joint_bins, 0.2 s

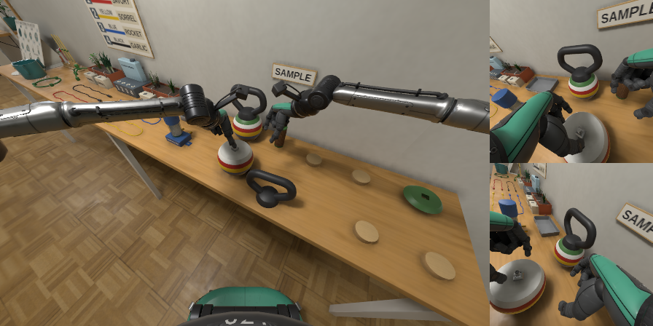R joints 100 44 -101 94 79 -42 51, 594 -83 142, -8 33 -94, 98 19 -2, 35, tips 15 12 124, 15 80 126, 6 43 75, -10 40 66, -21 39 60. L joints 99 40 -100 105 53 -59 96, 568 42 143, 5 -34 -94, -98 -19 2, 36, tips 15 -11 125, 15 -81 126, 6 -44 74, -10 -41 66, -21 -39 59. Torso joints 249. Base. Head 0 41. Camera 135 -1 500, 67 0 -75, 0 -100 0

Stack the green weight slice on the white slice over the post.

122 129 136 107 165 130 68 80 128 130 128 128 126 128 128 128 128 128 128 128 128 129 128 130 106 126 120 120 108 158 82 128 126 128 128 130 128 128 128 128 128 128 127 128 128 128 128 128 128 128 128 128
